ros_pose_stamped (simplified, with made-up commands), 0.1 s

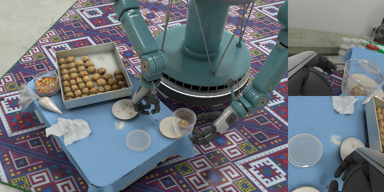R 429 -112 48, 3 49 -87, -5 -87 -49, 2, tips 18 35 106, 18 59 107, 6 43 74. L 437 55 40, -3 -79 -62, -100 4 0, 92, tips 15 7 124, 21 -100 125, 4 -100 125. Camera 1102 39 851, -67 -18 -72, -28 96 2
right_pose: {position: {x: 0.4295, y: -0.1121, z: 0.0479}, orientation: {x: -0.967, y: 0.027, z: -0.007, w: 0.255}}
right_gripper: {position: 0.0016}
right_thumb: {thumb_x: 0.0175, thumb_y: 0.0345, thumb_z: 0.1063}
right_index: {index_x: 0.0185, index_y: 0.0589, index_z: 0.1074}
right_middle: {middle_x: 0.0061, middle_y: 0.0434, middle_z: 0.0741}
left_pose: {position: {x: 0.4365, y: 0.0554, z: 0.0402}, orientation: {x: 0.624, y: -0.647, z: 0.304, w: 0.314}}
left_gripper: {position: 0.0921}
left_thumb: {thumb_x: 0.0148, thumb_y: 0.0067, thumb_z: 0.1241}
left_index: {index_x: 0.0213, index_y: -0.1003, index_z: 0.1251}
left_middle: {middle_x: 0.0038, middle_y: -0.1004, middle_z: 0.1254}

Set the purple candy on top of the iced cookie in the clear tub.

right_pose: {position: {x: 0.4292, y: -0.1152, z: 0.0483}, orientation: {x: -0.968, y: 0.009, z: -0.005, w: 0.250}}
right_gripper: {position: 0.0020}
right_thumb: {thumb_x: 0.0175, thumb_y: 0.0344, thumb_z: 0.1063}
right_index: {index_x: 0.0184, index_y: 0.0591, index_z: 0.1075}
right_middle: {middle_x: 0.0060, middle_y: 0.0441, middle_z: 0.0740}
left_pose: {position: {x: 0.4360, y: 0.0391, z: 0.0402}, orientation: {x: 0.624, y: -0.647, z: 0.304, w: 0.314}}
left_gripper: {position: 0.0924}
left_thumb: {thumb_x: 0.0149, thumb_y: 0.0075, thumb_z: 0.1241}
left_middle: {middle_x: 0.0038, middle_y: -0.1006, middle_z: 0.1254}
